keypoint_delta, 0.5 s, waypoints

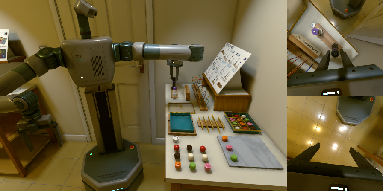R -516 557 602, 0 100 0, 98 0 18, 128. L 239 521 1335, 0 100 1, -73 0 69, 42. Base. Camera 635, -3 45 89, 100 6 0

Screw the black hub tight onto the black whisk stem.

R500500500500500500500499500 L500500500489501431512500568 B500500500
